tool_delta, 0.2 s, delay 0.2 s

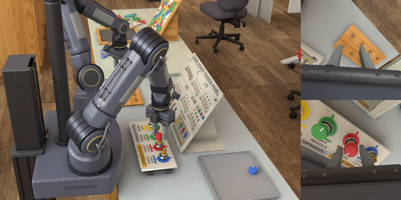R 50 889 1311, 0 100 0, 76 0 -65, 39. L -129 798 1697, 0 100 0, -74 0 67, 39. Base. Camera 1839, 1 49 87, 100 -1 0

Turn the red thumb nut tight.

R500500500500500501482 L500500500 B500500500
